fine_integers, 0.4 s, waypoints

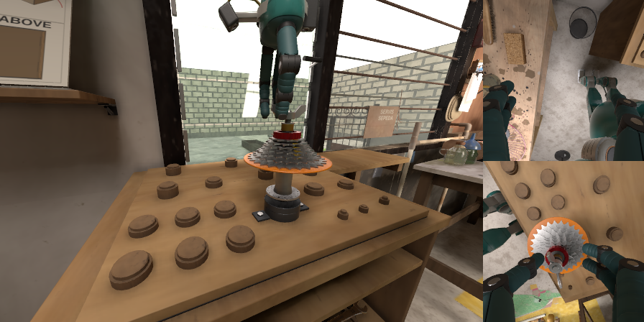R 384 -225 188, 0 0 -100, 88 -48 0, 51, tips 0 -35 146, 12 33 147, -12 34 147. L 301 367 361, 0 0 -100, 0 -100 0, 126, tips 0 75 145, 12 -74 147, -12 -74 147. Base. Head -30 16. Camera 180 -47 180, 83 -48 -27, -50 -87 0
38433,-22544,18841,-27043,-15969,-6,5144,0,-3505,14583,1151,3320,14660,-1151,3377,14659,30098,36697,36084,-31412,8,-5,12610,0,7514,14545,1152,-7404,14655,-1151,-7404,14655,0,0,0,-5220,2769

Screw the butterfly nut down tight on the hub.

41928,-22948,18859,-24652,-19505,13,5217,0,-3497,14501,1152,3344,14669,-1151,3391,14664,30106,36698,36095,-31410,11,-6,12610,0,7514,14545,1152,-7404,14655,-1151,-7404,14655,-5,0,-1,-5212,2768
